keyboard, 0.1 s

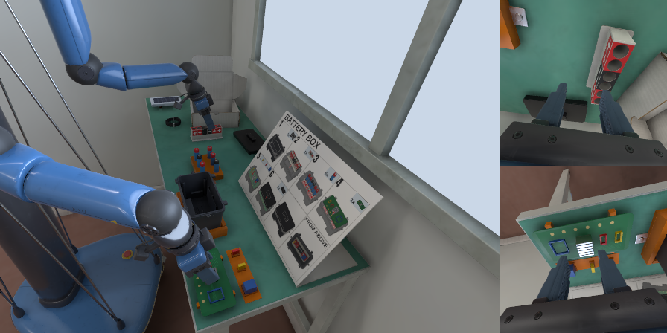R -48 553 349, 35 93 14, -37 0 93, 44. L -124 533 1000, 32 94 11, -34 0 94, 50. Base. Camera 621, 5 60 80, 100 -8 0

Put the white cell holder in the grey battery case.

-
